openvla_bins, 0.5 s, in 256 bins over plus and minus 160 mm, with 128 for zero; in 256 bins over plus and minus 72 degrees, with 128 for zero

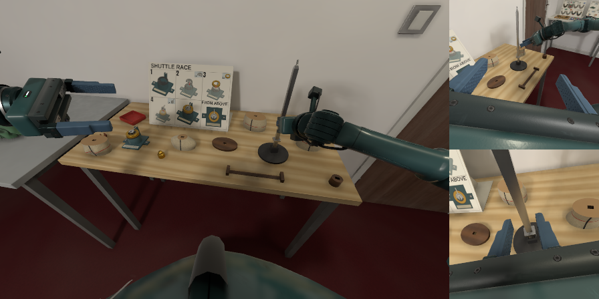R 210 -90 564, -3 -20 98, 100 -3 2, 36. L -240 -90 335, 92 -10 37, 30 78 -55, 110. Base. Head -4 42. Camera 488, 0 -74 -67

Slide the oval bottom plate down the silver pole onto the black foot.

128 128 119 128 128 128 85 129 129 130 128 128 129 255 128 128 128 128 128
